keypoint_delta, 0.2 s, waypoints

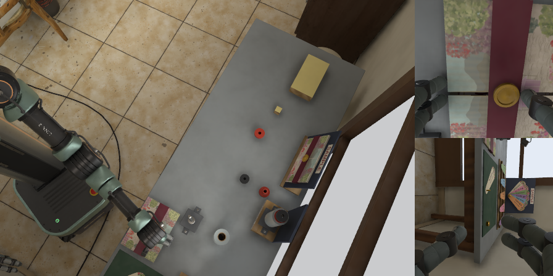R -656 1322 -71, 88 35 -31, 33 -94 -11, 40, tips 0 -29 146, 12 28 147, -12 28 147. L -182 1405 38, -6 100 4, -87 -7 48, 87, tips 0 52 145, 12 -51 147, -12 -51 147. Base. Camera 2189, 1 96 28, 100 -1 0

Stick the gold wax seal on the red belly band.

R499500500500504501502496499t500500500i500500500m500500500 L500500501494500501507499494t500504500i500496500m500496500 B500500500
